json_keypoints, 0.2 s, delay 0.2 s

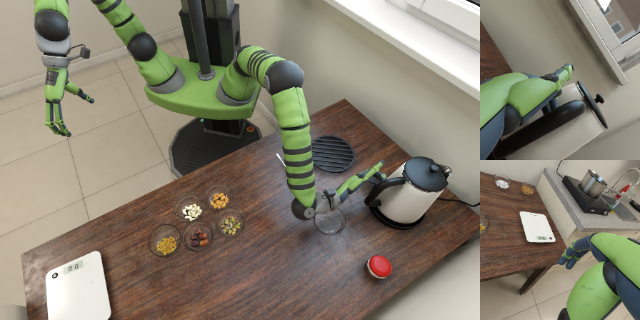R 539 -181 304, 0 0 -100, 100 0 0, 118, tips 15 -28 141, 23 110 144, 6 110 144. L 504 777 157, 8 100 0, 100 -8 0, 0, tips 73 -112 91, 22 -78 121, 4 -82 129. Camera 971 483 915, -53 -18 -83, -27 96 -4
{"right": {"points": [538.9, -180.6, 424.4, 469.6, -180.8, 304.6, 607.7, -180.7, 304.3], "thumb": [15.1, -27.7, 140.8], "index": [23.2, 110.2, 143.8], "middle": [6.2, 110.4, 143.8]}, "left": {"points": [494.4, 657.8, 157.0, 514.4, 776.5, 156.8, 494.4, 778.2, 156.8], "thumb": [73.1, -112.1, 91.1], "index": [22.5, -78.5, 120.7], "middle": [4.4, -81.8, 128.5]}}

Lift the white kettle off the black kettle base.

{"left": {"points": [510.5, 670.0, 156.5, 531.1, 788.7, 156.4, 511.2, 790.4, 156.3], "thumb": [68.0, -115.2, 90.1], "index": [21.5, -65.8, 112.4], "middle": [4.5, -67.0, 119.2]}}
